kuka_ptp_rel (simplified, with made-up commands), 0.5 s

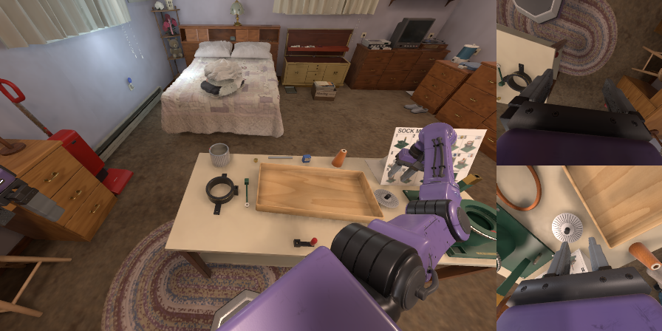R joints 147 114 68 51 -82 -125 44, 166 -827 933, 0 0 -100, 89 46 0, 36. L joints 159 26 19 93 -5 -89 19, 509 270 1150, 0 0 -100, 45 89 0, 94. Torso joints 767. Base. Head -32 47. Camera 119 -43 1483, 58 -36 -73, -53 -85 0

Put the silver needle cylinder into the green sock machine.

R: PTP_REL {A1 0.06, A2 -0.09, A3 -0.17, A4 -0.14, A5 0.00, A6 0.11, A7 -0.05}
L: PTP_REL {A1 -0.12, A2 -0.06, A3 0.03, A4 -0.12, A5 0.03, A6 -0.02, A7 -0.01}
SET_base({forward 12.3, left 1.8, turn_left 18.09})
